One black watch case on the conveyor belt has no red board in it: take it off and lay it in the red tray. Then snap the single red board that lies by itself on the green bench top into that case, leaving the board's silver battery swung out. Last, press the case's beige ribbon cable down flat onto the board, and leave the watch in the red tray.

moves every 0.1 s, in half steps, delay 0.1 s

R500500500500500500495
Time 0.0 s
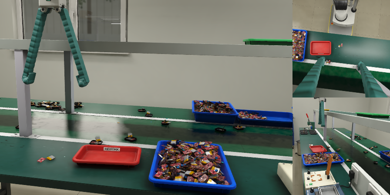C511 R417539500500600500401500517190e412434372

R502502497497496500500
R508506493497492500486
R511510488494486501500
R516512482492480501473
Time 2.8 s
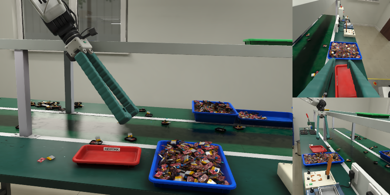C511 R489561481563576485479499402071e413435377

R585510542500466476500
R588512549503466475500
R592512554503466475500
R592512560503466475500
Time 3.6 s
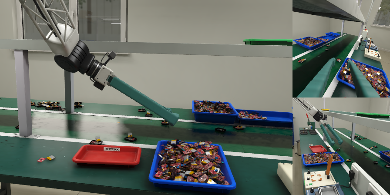C511 R527567504583552520524499403071e418436380

R587516574507472483500
R585520577508474486500
R585520577508474489500
R583522576507476490500
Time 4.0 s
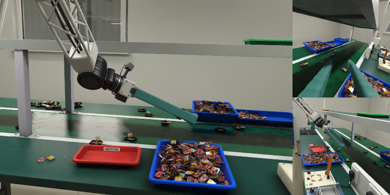C511 R545570519583542537541499409071e427439388

R582522577506476495500
R581524579505478496500
R582524577504478498500
R582528577503480500500
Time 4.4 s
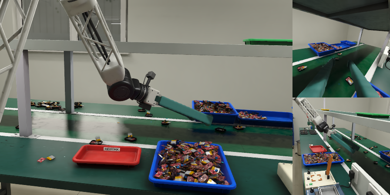C511 R562575534577539550555499416071e439444397

R580526573502482501500
R573526570500484503500
R561522559499486504500
R552520550498488503500
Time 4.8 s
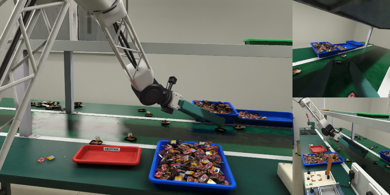C511 R578581549570541559564500423071e453450406

R542516538498490503500
R530512530
R518506516500496503500
R507502508
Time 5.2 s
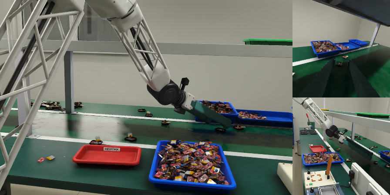C511 R586585556566544561569500427071e461455410

hold
hold
hold
hold
R502502504
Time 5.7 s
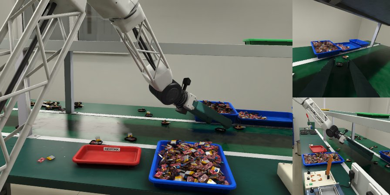C511 R586585557565544562569500428071e462455410

R504504508
R506506509
R506504509
R506506509501498498500
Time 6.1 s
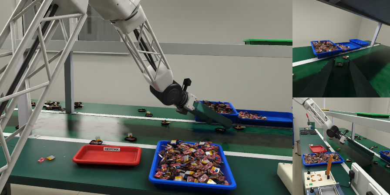C511 R587586558565544562569500428071e463456411

R505506511
R506506509
R505504511
R506504509
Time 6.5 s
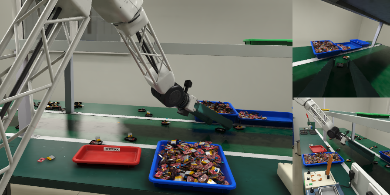C511 R589587560565544563570500428071e464458413

R504504508
R504504508500498500500
R503506510
R506506509
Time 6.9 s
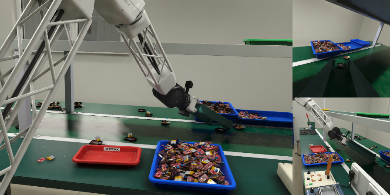C511 R590588562564544563570500429071e465459414

R506506509
R506506509
R505506511
R506504509
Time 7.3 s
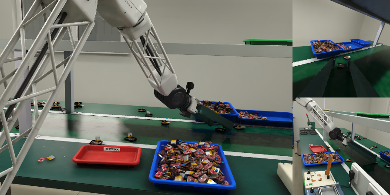C511 R591589564564544563570500429071e467460416

R504504508500498500500
R505506506
R505508506
R505508506
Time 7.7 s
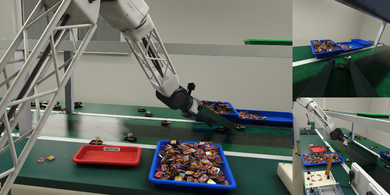C511 R592591566563544564571500429071e468461417

R505508506
R506508505
R506506505
R506504505
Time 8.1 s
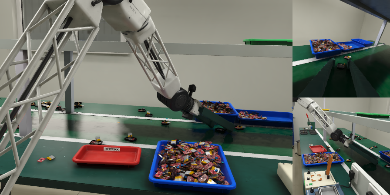C511 R593592567563544564571500429071e469463419

R505506506
R504506505
R504504505
R500500500
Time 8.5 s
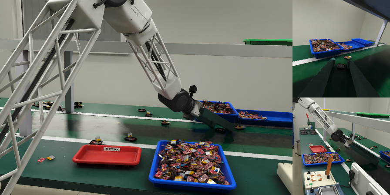C511 R594593568563544564571500429071e470464420

hold
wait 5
R500500500500500500490
R500498500500500500490
R500498500500500500490
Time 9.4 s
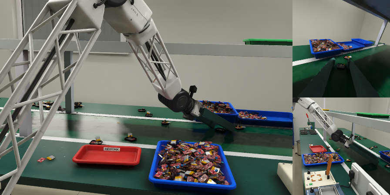C511 R594593568563544564571500430071e470464420

hold
R500500500501500498471
hold
R500500500500500500500
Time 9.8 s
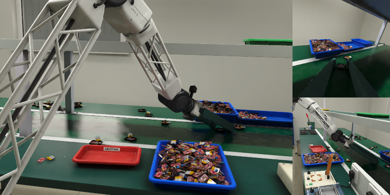C511 R594593568564543564571500430061e470464420

hold
hold
hold
hold
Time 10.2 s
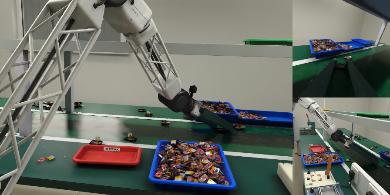C511 R594593568563544564571500430047e470464420

hold
hold
hold
R494490495
R487480488
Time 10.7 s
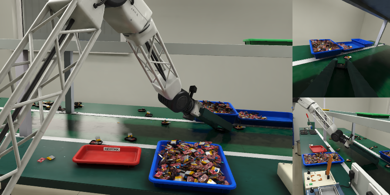C511 R594593568563543564571500430043e470464420

R475470480501502498500
R466472472501504498500
R451468462501508498500
R440466454500508500500
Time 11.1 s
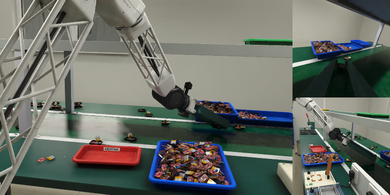C511 R588587563565542563570500428043e466460416

R428464443500510500500
R420466437500512500500
R415470430498514499500
R413476429497514500500
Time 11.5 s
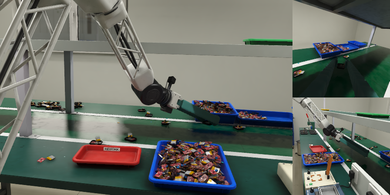C511 R572580551570540559565500424043e453452408

R413480426499514502500
R413484426498514503500
R411486428498514503500
R411486428496514502500
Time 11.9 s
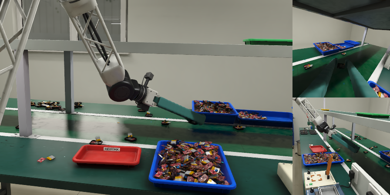C511 R554576536575540553557500418043e439444398

R411488428497514500500
R411488428499514502500
R410490430499516502500
R409490431498514503500
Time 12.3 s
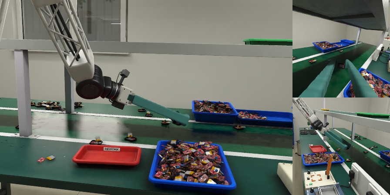C511 R535573522579540546550500413043e427439389

R409490431498514503500
R409490431499514502500
R409492431499514502500
R407494430499514502500
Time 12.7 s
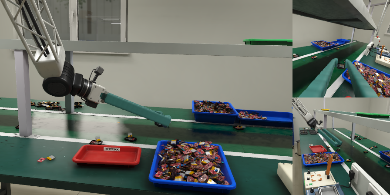C511 R516571508583540538542500409043e417436380

R407496430499514502500
R408500433499514502500
R409506431499514502500
R410512430498516503500
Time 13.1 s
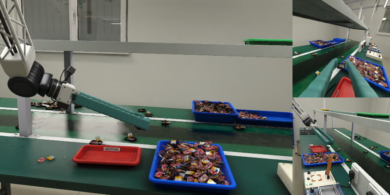C511 R496570493586540531534501406043e409434373

R412522431498516503500
R417528434496514505500
R428532440496514505500
R439536448496512505500
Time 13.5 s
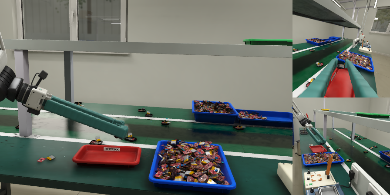C511 R478574479588541524526500403043e403434372

R455540463498510506500
R470540476498508506500
R484538488
R494532498
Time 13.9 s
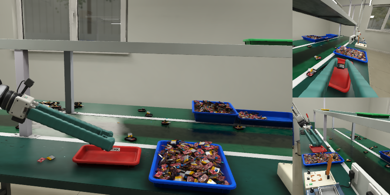C511 R470582472588543518520500402043e399435375

R500520500
hold
hold
hold
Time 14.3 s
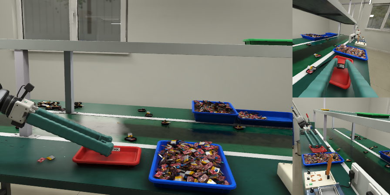C511 R470586471588544517519500402043e397436379

R502502501
R503506502
R504508501
R504510501
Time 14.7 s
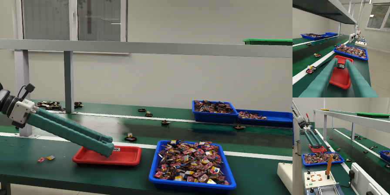C511 R470586472588544517519500402043e398436380

R504510501
R505510504
R505510504500498500500
R503510502
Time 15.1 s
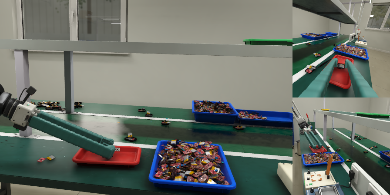C511 R471589472588544517520500402043e397437382

R503508500
R503508500
R501506498
R500506500
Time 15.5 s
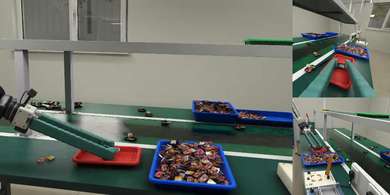C511 R472590472588544518520500402043e397437383

R500504500
R500506500
R500506500
R500506500
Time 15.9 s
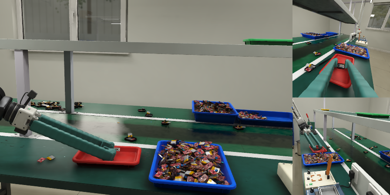C511 R471591472588544518520500402043e397438384

R500500500
hold
hold
hold
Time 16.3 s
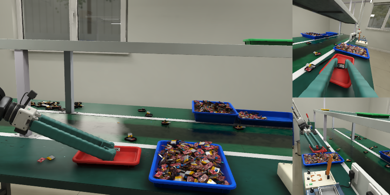C511 R471591472588544518520500402043e397438385

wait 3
R500498500501500498516
hold
R500500500500500500500
hold
hold
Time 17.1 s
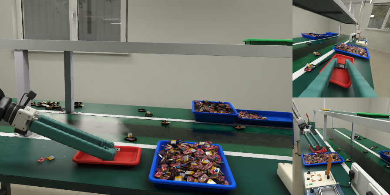C511 R471591472588543518520500402048e397438385

hold
hold
hold
R500484500
R500470500
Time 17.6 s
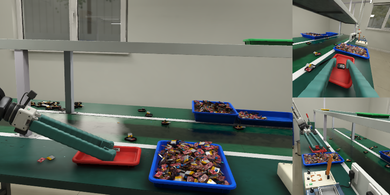C511 R471591472588544518520500402059e397438385

R497466498499506504500
R491472496500512507500
R484478495499518512500
R479484492498522513497
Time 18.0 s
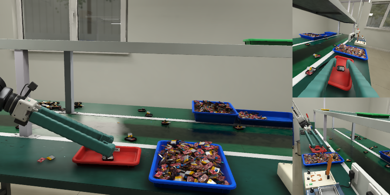C511 R471585472587546515516500401059e399436379

R474488491497526518500
R470490490500530520500
R468488489502532521500
R468490489502532521495
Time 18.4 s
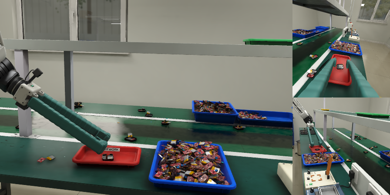C511 R465582470582557498498500400059e400436379

R471492489502530521500
R471492489503532520500
R470492490505532521500
R469494492506532519500
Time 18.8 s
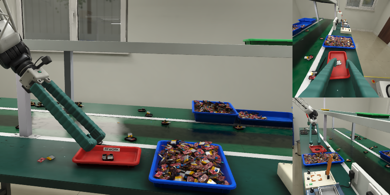C511 R459580468570570482475500403054e403436380

R470494490507532518500
R470496490507534518500
R471494492510534517500
R472496494510534517500
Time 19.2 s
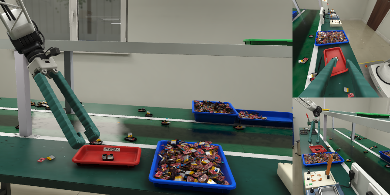C511 R452579466554579472453500412054e406436382

R470496493509534514500
R472498494509534514500
R474498496511534513500
R474498498512536511500
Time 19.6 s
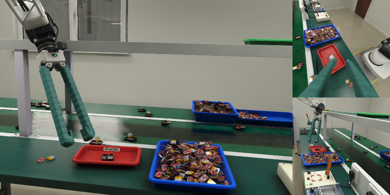C511 R446578465537587467433500426054e409436382

R474500498510536510500
R474500498511536508500
R476500500511536508500
R474500501512536507500
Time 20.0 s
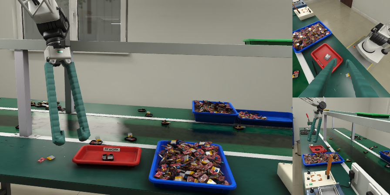C511 R441578465522592467416500445054e412436380

R476502502511538505500
R476504502509538504500
R478504504509538504500
R478504504509536504500
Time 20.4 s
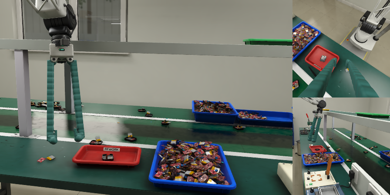C511 R435579465510595470405501470054e414435377

R479504505510536503500
R476506505509538501500
R478506506509538501500
R480508507509538501500
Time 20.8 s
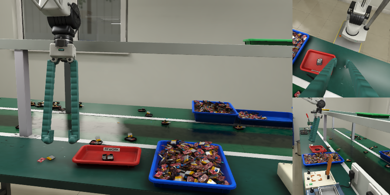C511 R431580466501597475400500496054e415434373

R478508506508538499500
R479508509508538499500
R479510509508538499500
R481510509508536499500
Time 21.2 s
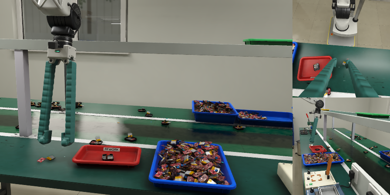C511 R426582468496598481403501524054e414433369

R480510507508534499500
R482510507507530498500
R486510505506524499500
R489510505506520499500
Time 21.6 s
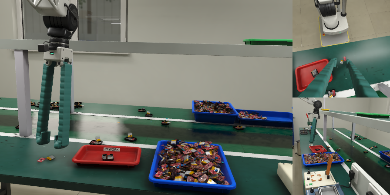C511 R422584470494599487412501547054e414433365

R495514504503512500500
R497520500500506500500
R500516500500502500500
hold
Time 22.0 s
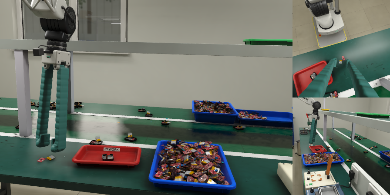C511 R421587470493599489417500556054e413433364

R500500500
hold
hold
R498502499500500500490
R500506497
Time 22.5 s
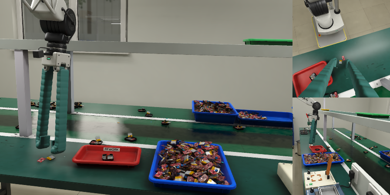C511 R421588470493599490417500556054e413432364

R498508496500498500482
R499510494
R499510494502498501474
R500510497
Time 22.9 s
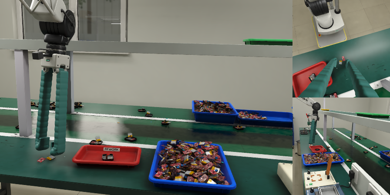C511 R420589470493599489416500555049e413432364

R500510497
R500512497
R500512497
R500512500
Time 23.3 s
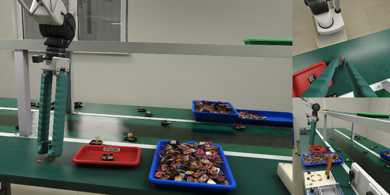C511 R420592469493599490416500555028e413432364

R500510500
R500508500
R500506500
R500506500
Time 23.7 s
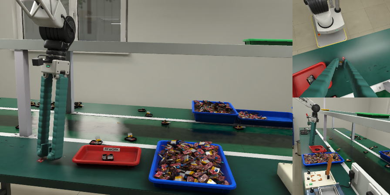C511 R420594469493599490416499555028e414433365

R500506500
R500506500
R500500500
hold
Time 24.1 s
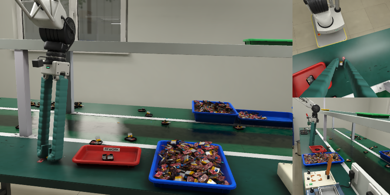C511 R420595469493599490416500555028e414433365

hold
hold
hold
hold
R500500500500500500483
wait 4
